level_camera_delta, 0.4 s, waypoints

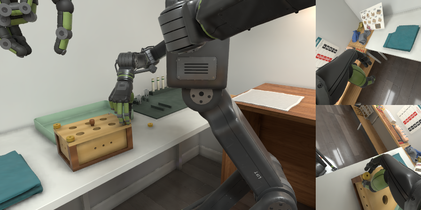R -122 307 785, 0 100 0, -17 0 -99, 28, tips 14 24 124, 24 68 126, 6 67 125, -10 42 57, -22 42 52. L -163 16 331, -1 100 0, 99 1 12, 34, tips 15 -22 124, 23 -71 125, 7 -71 125, -10 -41 66, -21 -39 60. Base. Camera 1192, -1 31 95, 100 3 0

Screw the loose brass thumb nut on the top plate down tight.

R497500500500409499504t501499500i500502500m501503500r500498507l501497508 L499500500500500500500t500500500i500500500r500500500l500500500 B500500500
